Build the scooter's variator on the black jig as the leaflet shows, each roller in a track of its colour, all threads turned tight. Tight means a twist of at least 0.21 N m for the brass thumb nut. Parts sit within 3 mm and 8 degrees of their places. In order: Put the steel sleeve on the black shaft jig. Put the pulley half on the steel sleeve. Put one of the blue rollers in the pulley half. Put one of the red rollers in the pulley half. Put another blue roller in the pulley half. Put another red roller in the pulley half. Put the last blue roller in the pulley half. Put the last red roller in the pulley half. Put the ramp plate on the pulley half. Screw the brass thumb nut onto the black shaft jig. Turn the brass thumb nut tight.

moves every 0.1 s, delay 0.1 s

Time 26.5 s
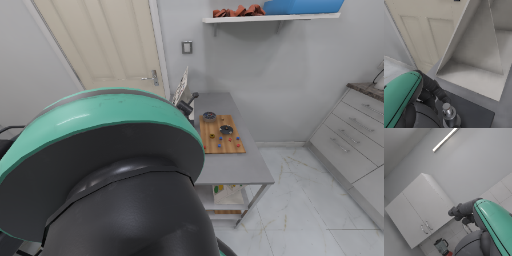C541 R638482227548496588580460454096t515488623i521606624m504606625r487607622l472604602e584579189 L484619412528589535576502435022t514478624i515427626m507456568r490460559l478460553e448599306 E563540

Lt500501500r500500502
Lr500500502l500501504
Lr500500502l500500502
L500498500r500500502
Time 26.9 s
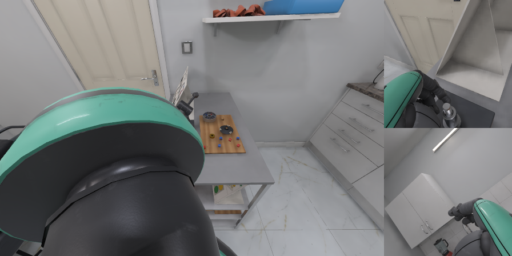C541 R638482227548496588580460454096t515488623i521606624m504606625r487607622l472604602e584579189 L484619412528589535576502435024t515480624i515426626m507456574r490460563l478461559e448599306 E563540

L500492500r500500502
L501483500r500500502
L504473502500501499500
L510467506500502499500
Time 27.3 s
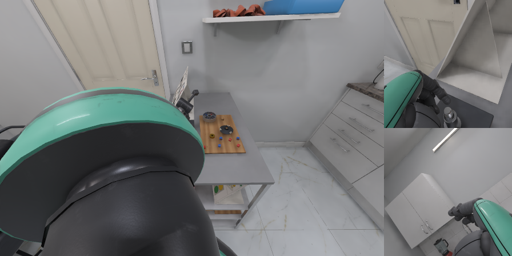C541 R638482227548496588580460454096t515488623i521606624m504606625r487607622l472604602e584579189 L485614412528589535576502435024t515480624i515426626m507456574r490460566l478461560e449598307 E563540

L523478514500504500500e509490523
L536495521500507500500e514490525
L542507524501508499500e518492522
L542512523501508498500
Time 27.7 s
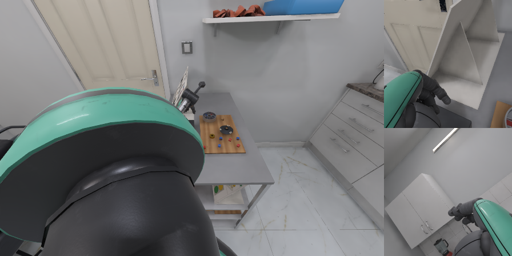C541 R638482227548496588580460454096t515488623i521606624m504606625r487607622l472604602e584580189 L496608419532589533571501429024t515480624i515426626m507456574r490460566l478461560e453595316 E563540

L541515523501509498500
L540517522501509498500
L535520520501508499500
L530523517501507499500
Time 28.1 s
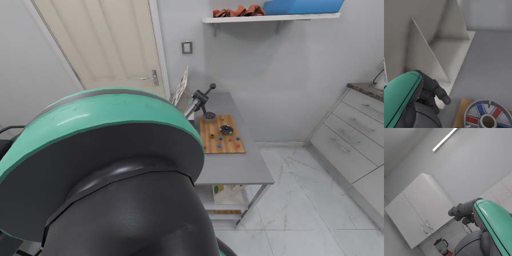C541 R638482227548496588580460454096t515488623i521606624m504606625r487607622l472604602e584580189 L513614428537588530562500421024t515480624i515426626m507456574r490460566l478461560e462592324 E563540

L521521511501506499500
L512517506501504499500
L504510502500502499500
L501503500
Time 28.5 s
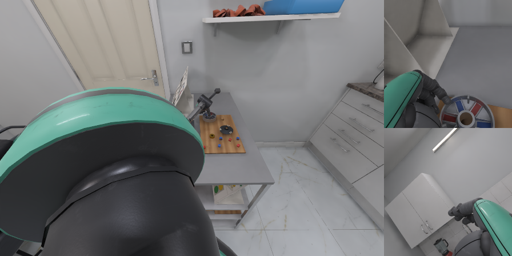C541 R638482227548496588580460454096t515488623i521606624m504606625r487607622l472604602e583580189 L521622433540587527556500417024t515480624i515426626m507456574r490460566l478461560e469590326 E563540

hold
hold
L504503502
L508507504
L511512506500501500500
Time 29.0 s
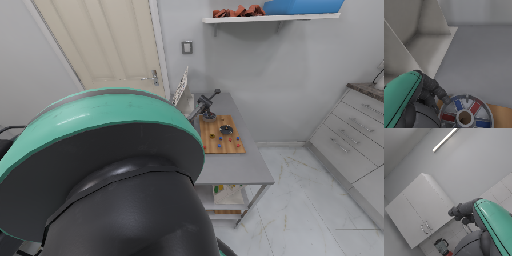C541 R638482227548496588580460454096t515488623i521606624m504606625r487607622l472604602e584580189 L522623433540587527556500417024t515480624i515426626m507456574r490460566l478461560e470590327 E563540

L512515506
L509514505
L504511502
L500506500
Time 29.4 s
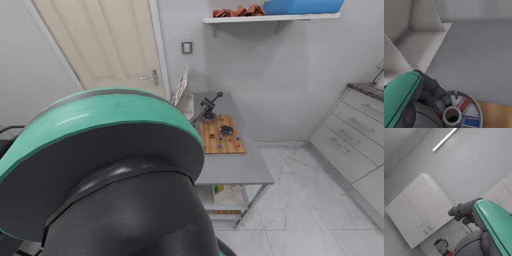C541 R638482227548496588580460454096t515488623i521606624m504606625r487607622l472604602e583580189 L526629436541587527555500416024t515480624i515426626m507456574r490460566l478461560e475589328 E563540

hold
hold
hold
Lt500497500i500503500
Lt500495500i500505500
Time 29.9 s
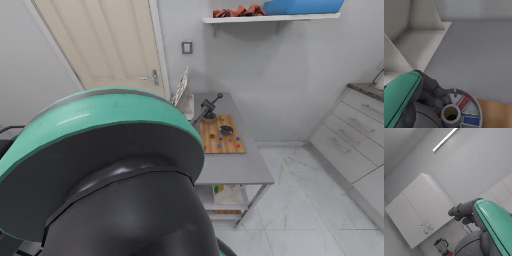C541 R638482227548496588580460454096t515488623i521606624m504606625r487607622l472604602e584580189 L526630436541587527555500417024t515480624i515426625m507456574r490460566l478461560e476589328 E563540

hold
Lt500496500i500506500
Lt500496500i500501500
Lt500496500
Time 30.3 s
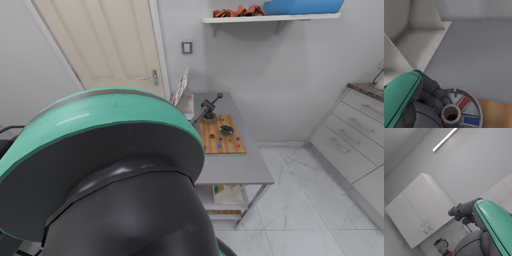C541 R638482227548496588580460454096t515488623i521606624m504606625r487607622l472604602e584580189 L526630436541587527555500417017t515476624i515430626m507456574r490460566l478461560e476589328 E563540

Lt500498499i500505499
Lt501491498i502513497m500500498r500500498l501500498
Lt501484495i503520494m500500497r500500497
Lt501481494i503521493m500500497r500500497l501500497
L500498500m500500497r500500497
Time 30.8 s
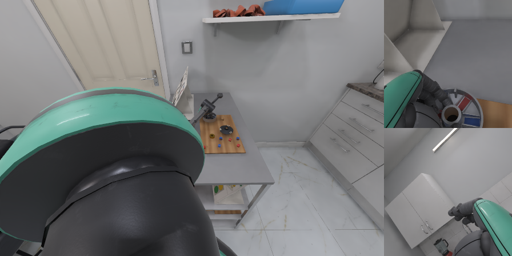C541 R638482227548496588580460454096t515488623i521606624m504606625r487607622l472604602e584580189 L526630436541587527555500417014t515474624i516433625m507456572r490460564l479461558e476589328 E563540

L500491500i503520494m500500497r500500497l501500498e495498502
L500481500t502481495m500500497r500500497l500500498e494496503
L499466500m500500497r500500497l500500498e493495504
L498456496500501500500
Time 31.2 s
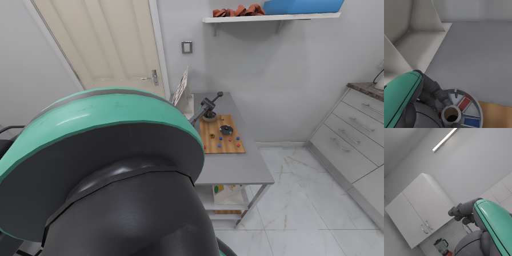C541 R638482227548496588580460454096t515488623i521606624m504606625r487607622l472604602e583579189 L526627436541587527555500417014t515473624i516433625m507456568r490460561l479460555e474589328 E563540

L495452488500503500500i502519494m500500497r500499497l500499498
L491455479500504500500
L486463468500506500500
L482470461500508500500m500499498r500499499l500499498
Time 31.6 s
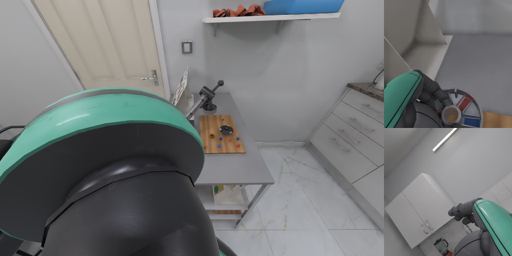C541 R638482227548496588580460454096t515488623i521606624m504606625r487607622l472604602e583580189 L524609431541587526552500415014t515474624i515433625m507456565r490459558l479460553e468588329 E563540

L481475457499509500500
L480477456499509500500
L477478457500510499500t503481494r499499499
L472481461499511499500e470506474
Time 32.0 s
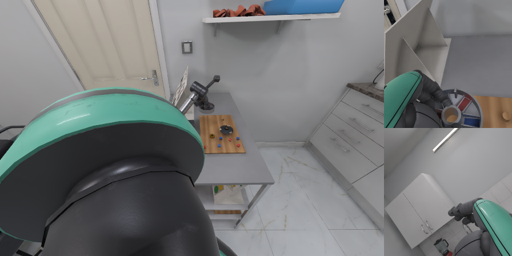C541 R638482227548496588580460454096t515488623i521606624m504606625r487607622l472604602e584580189 L517598413544587521542501409014t515474624i515433625m507455563r490459557l478459551e456593320 E563540

L463488471499512500500
L454495483499513500500
L450504498500512500500
L450510510500511500500
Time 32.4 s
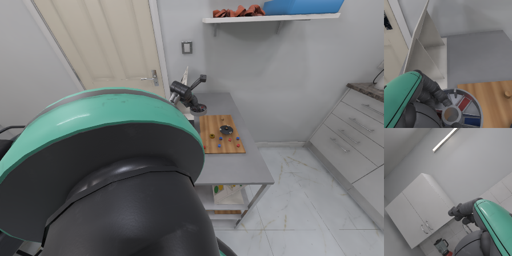C541 R638482227548496588580460454096t515488623i521606624m504606625r487607622l472604602e583580189 L502593400547587513526500403014t516474624i515433625m507455563r490458556l478459551e444595309 E563540

L451515517500510500500
L452515520500509500500
L455515520500508500500
L460513518500507500500
